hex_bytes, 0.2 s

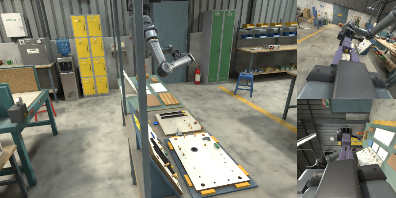R 298 338 1911, -17 0 99, 19 98 3, 4. L 293 337 1940, 17 0 -99, -99 -3 -17, 27. Base. Camera 821, -1 37 93, 100 4 0

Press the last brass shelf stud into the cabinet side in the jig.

800800800800800800FFF7FE7FD80E800800800B69800800800
